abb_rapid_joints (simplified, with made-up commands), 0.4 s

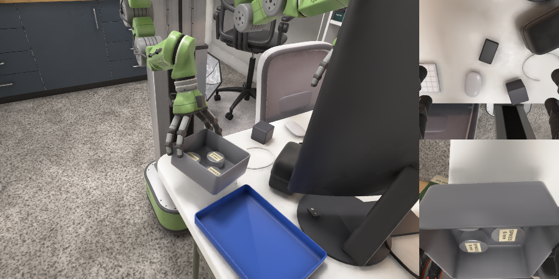R joints 1 -32 74 74 146 110 33, 525 -200 941, 41 2 -91, -33 94 -12, 126, tips 19 -82 139, 18 75 142, -18 75 145, -18 -80 143. L joints 1 27 81 7 117 151 -154, 601 207 1094, 0 0 -100, 0 -100 0, 126, tips 18 74 147, 18 -74 147, -18 -74 147, -18 74 147. Torso joints 735. Camera 1042 -460 1391, -69 40 -60, 47 88 5
T_ROB_R: MoveAbsJ [1.5,-32.3,73.6,73.5,146.3,110.5,32.6], v10, fine, tool0;
T_ROB_R: g_MoveTo 126.1;
T_ROB_R: Set_thumb [18.7,-82.2,139.1];
T_ROB_R: Set_index [18.4,75.2,142.4];
T_ROB_R: Set_middle [-18.4,74.8,145.0];
T_ROB_R: Set_ring [-18.4,-79.9,142.6];
T_ROB_L: MoveAbsJ [1.1,26.7,80.8,6.7,117.1,151.2,-153.9], v10, fine, tool0;
T_ROB_L: g_MoveTo 126.1;
T_ROB_L: Set_thumb [18.4,74.0,146.6];
T_ROB_L: Set_index [18.4,-74.1,146.5];
T_ROB_L: Set_middle [-18.4,-74.1,146.5];
T_ROB_L: Set_ring [-18.4,74.1,146.5];
Set_torso [734.5];

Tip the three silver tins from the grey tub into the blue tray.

T_ROB_R: MoveAbsJ [1.4,-6.9,70.2,51.4,143.1,113.7,21.1], v300, fine, tool0;
T_ROB_R: g_MoveTo 126.0;
T_ROB_R: Set_thumb [17.7,-62.2,146.1];
T_ROB_R: Set_index [18.4,40.3,149.4];
T_ROB_R: Set_middle [-18.4,18.8,149.0];
T_ROB_R: Set_ring [-18.4,-22.9,149.7];
T_ROB_L: MoveAbsJ [1.1,26.6,80.9,6.6,117.1,151.3,-154.0], v10, fine, tool0;
